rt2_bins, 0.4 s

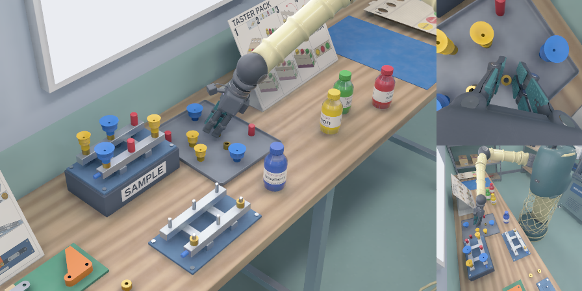R 915 -77 836, 45 12 -89, 28 -96 1, 24. Camera 267 1372 1996, 32 -72 -61, -92 -40 0

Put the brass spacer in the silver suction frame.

0 128 129 132 128 128 128 255
